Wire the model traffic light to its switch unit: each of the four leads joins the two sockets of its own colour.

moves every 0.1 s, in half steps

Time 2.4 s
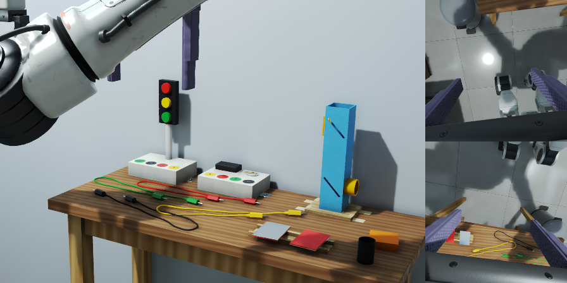C515 R473539495500600500411500546128e507485429 L397550539500600500589500454128e324501540

hold
B504500500
B514500500
B528500500
B542500500
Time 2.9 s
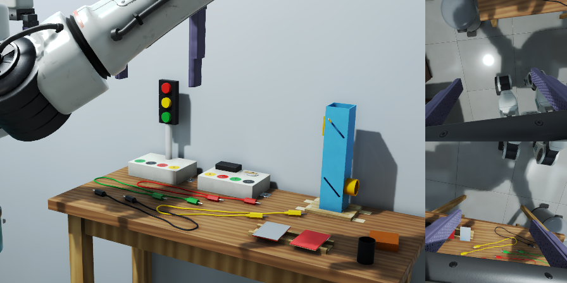C515 R477538501500600500411500546128e510485434 L401550546500600500589500454128e327501545

B552500500
B559500500
B561500499
B560500499
B556500500
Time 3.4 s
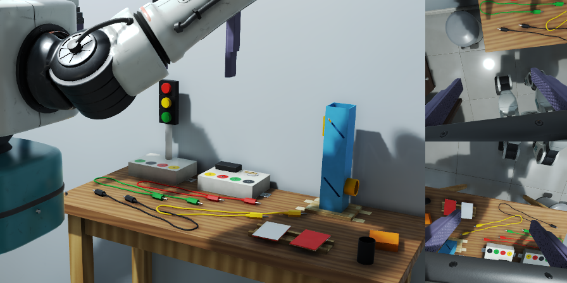C515 R492539530500600500411500546128e524485461 L416550575500600500589500454128e341501573

B548500500
B537500500
B524500500
B510500500
hold
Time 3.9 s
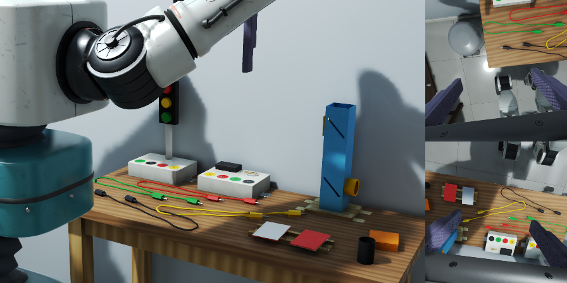C515 R499539543500600500411500546128e532485477 L422550588500600500589500454128e349501589

hold
R510502497 L511502499499498498487 B501500500
R526506498 L523506501497494499473
R545510494 L538510503493486499500
R558510490 L550514500489480497460
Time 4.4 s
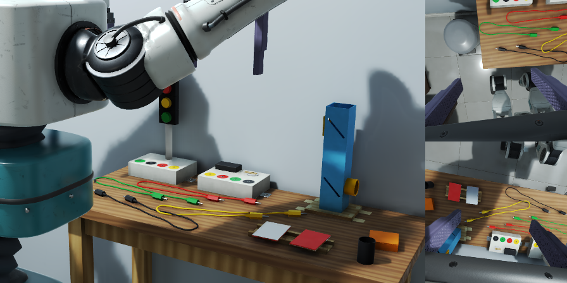C515 R505540542500600500411500546128e534487475 L428552587501600496592498461128e353501590

R572512486 L558518498488474495500
R583516485e519526467 L564526500486468496460
R578516485e515522469 L564530500484466495500
R567512489e512518476 L561532499483466493500
R547508491 L558534498485466492460
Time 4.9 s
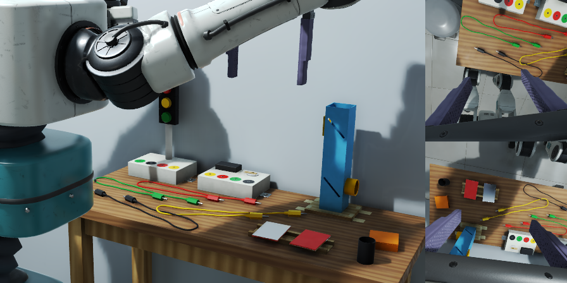C515 R525543538499600500411499546128e539494467 L445559587508598483599490491081e365505591

R531506495 L558536498485466492460
R514504497 L558536498485466492473
L556538499484466495480
L556540499484466495500
L556542499485466492487
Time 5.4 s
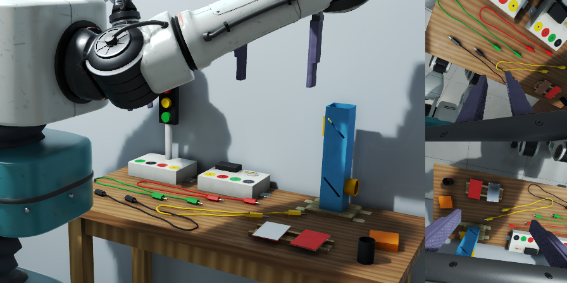C515 R528544538500600500411500546128e540495466 L461570587520594473596487525023e373513592

L554542499485466492500
L551544498486466494500
L552544500484466495500e518526500
L552546500483466493500
L551546498485466492500
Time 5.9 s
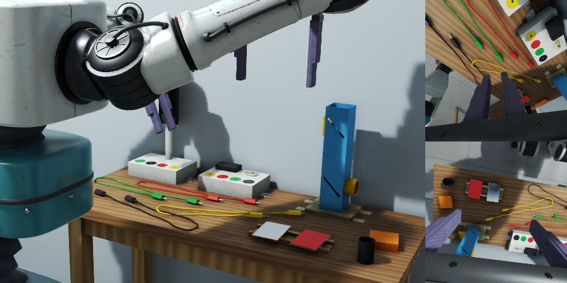C515 R528544538500600500411500546128e539495466 L475582587535588467582488556020e378522593

L549548499485466492500
L547548500486466494500
L545552499484466495500
L543554500484466495500
L538556500486466494500
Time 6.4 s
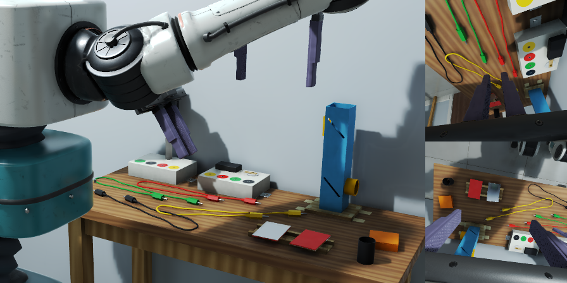C515 R527544538500600500411500546128e539495466 L487596586549581468560495580020e381532592

L531554499487472493500
L524548498490478494500
L516536500494484497500
L509526500497490499500
L504514500
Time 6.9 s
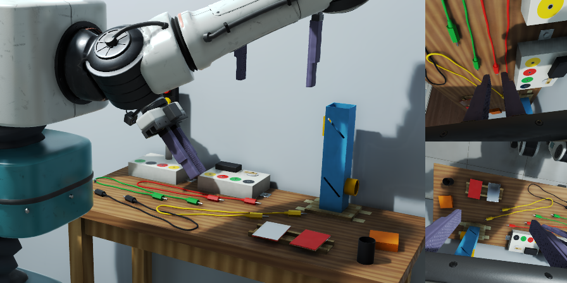C515 R527544538500600500411500546128e540495466 L492607586556577471546500589020e382540591

hold
L501500502500500500500
hold
hold
L509512495500502500500
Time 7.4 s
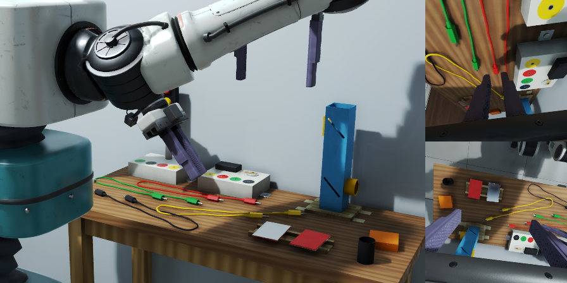C515 R527544538500600500411500546128e540495466 L493607586556577471546500589020e382540591

L519524490
L527536483500502500500
L529538482500502500500
L525532487
L518524491
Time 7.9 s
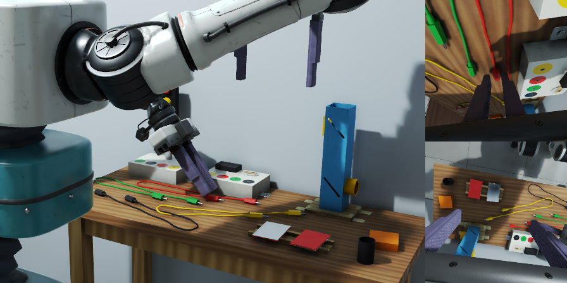C515 R527544538500600500411500546128e540495466 L499616582556577470548500588020e390546587

L511516494
L505510497
L504504498
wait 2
L500500500500500500480
hold
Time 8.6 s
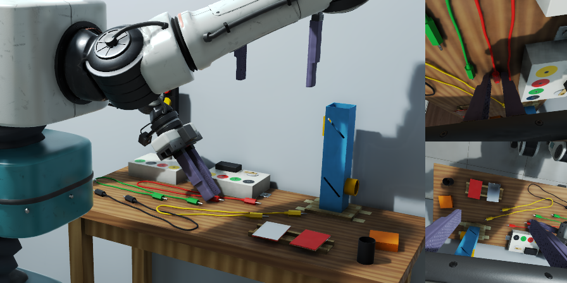C515 R527544538500600500411500546128e540495466 L500617582556577470547500588020e392547586

hold
hold
hold
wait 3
L496496502503502501500
L491490505505504502500
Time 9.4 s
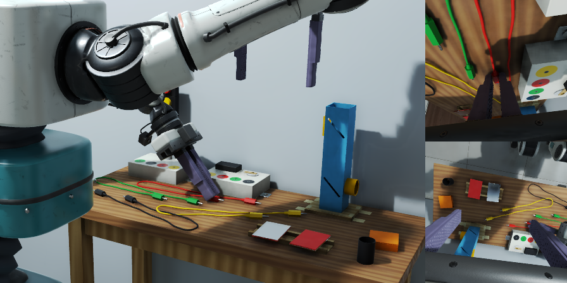C515 R527544538500600500411500546128e540495466 L500617582556578470548499588013e392547586

L487484509508506502500
L484480508514510504500
L481476510519516506500
L481474510524520507500
L481474510527520508500
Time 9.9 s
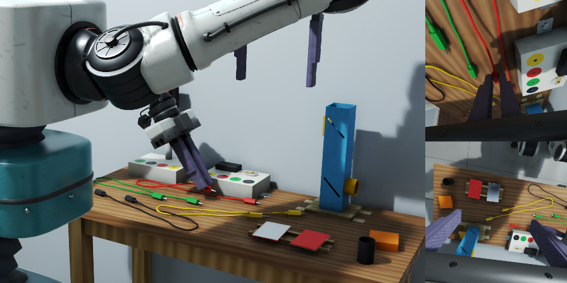C515 R527544538500600500411500546128e540495466 L496612584549584476558489581013e390539588

L481474510528520510500
L481476510528522510500e507448501
L482476509530522509500e509450500
L485476510530522509500
L483476511528522510500
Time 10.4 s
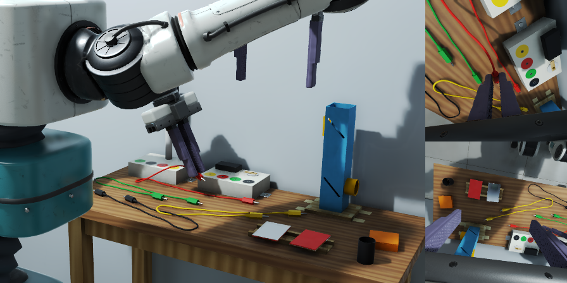C515 R527544538500600500411500546128e540495466 L491605587539592492574474562013e392526588

L483474511527522508500
L483474511527522508500
L484474513530520509500
L486474512530520509500
L488474511528522510500
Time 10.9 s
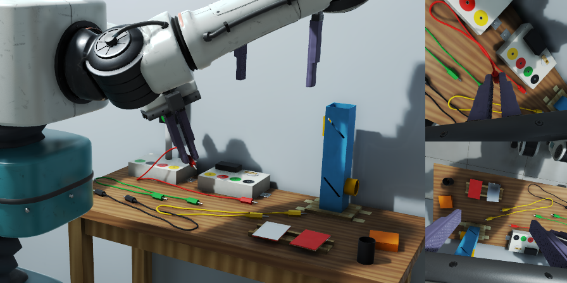C515 R527544538500600500411500546128e540495466 L487598590531594510587467538013e393516587

L490474515527522508500
L495474516529522507500
L500476516530520509500
L508482514528520510500
L515488515527522508500
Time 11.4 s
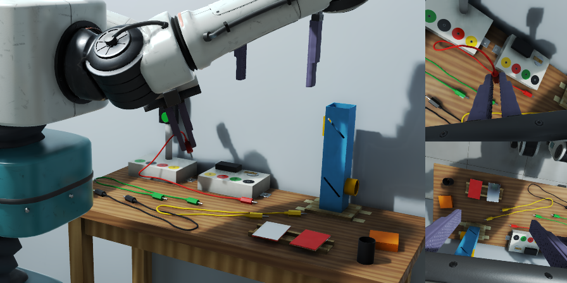C515 R527544538500600500411500546128e540495466 L486591594528592529594468510013e396508584

L521498514529522507500
L526504511529522507500
L529508507530522509500
L529512507529520507500
L528516506529520507500
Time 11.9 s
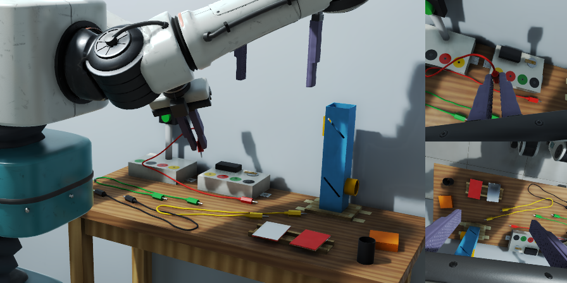C515 R527544538500600500411500546128e540495466 L493592597529583548596477483013e405507578

L526518502529522507500
L526520502529522507500
L526520502529522507500e526530486
L526518502527520508500e523546492
L526520502524518507500e517542493
